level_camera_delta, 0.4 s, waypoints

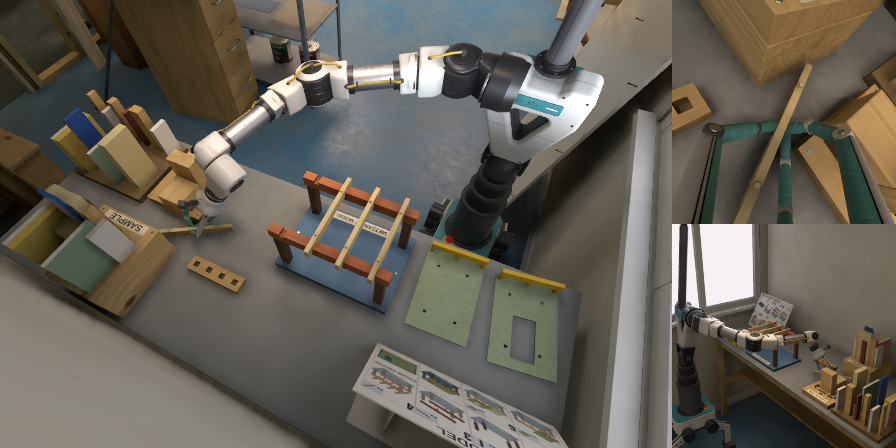R -478 906 551, -60 80 -3, -5 0 100, 5, tips 0 -15 198, 5 4 198, -3 4 199. Base. Camera 927, -4 85 52, 100 5 0

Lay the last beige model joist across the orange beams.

R602390524498462500503t500518494i487487493m515483491 B500500500
